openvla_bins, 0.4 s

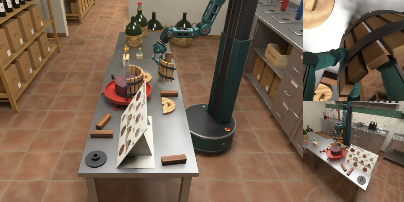R 71 -290 1884, 8 82 57, 100 -8 -3, 5, tips 0 -20 151, 6 3 149, -5 3 149. Base. Camera 982, 2 -82 -57

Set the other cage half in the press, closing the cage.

101 86 81 133 126 134 25 128 128 128 128 128 128 128 128 128 128 128 128
